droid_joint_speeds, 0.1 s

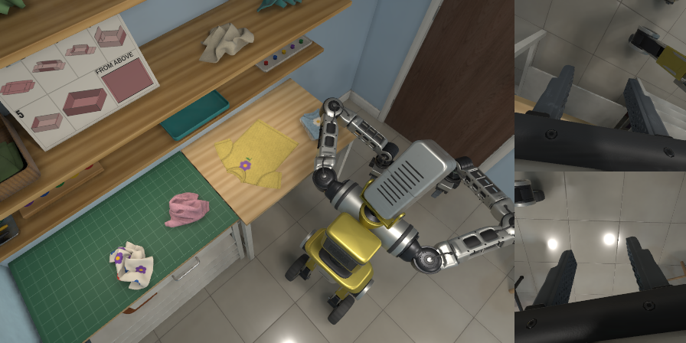R joints 110 31 -111 98 -74 78 -39, 452 -118 997, 0 -1 -100, 98 19 0, 55. L joints 111 39 -109 128 -81 76 5, 326 120 976, 0 0 -100, -98 -19 0, 55. Torso joints 420. Base. Camera -549 -51 2303, 33 37 -86, 71 -70 -3

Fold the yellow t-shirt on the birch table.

[0.00, 0.00, 0.00, 0.00, 0.00, 0.00, 0.00, 0.50, 0.00, 0.00, 0.00, 0.00, 0.00, 0.00, 0.00, 0.50, 0.000, 0.069, 0.000, -0.01]
